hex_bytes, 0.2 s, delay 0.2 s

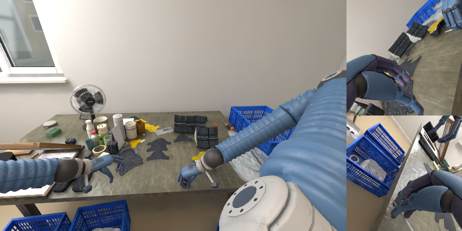R 79 665 512, -4 99 14, -100 -5 5, 2, tips 15 32 144, 23 49 142, 6 49 142, -10 43 137. L -276 570 498, 20 94 27, -55 34 -76, 50, tips 15 -9 144, 23 -73 142, 6 -74 142, -10 -74 138. Camera 706, 0 45 89, 100 -1 0

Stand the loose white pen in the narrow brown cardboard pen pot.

67D8E67137238C694CFFF8008008008008008008008008008008008008017FF80080080080191C800800800800800800800800800800800800
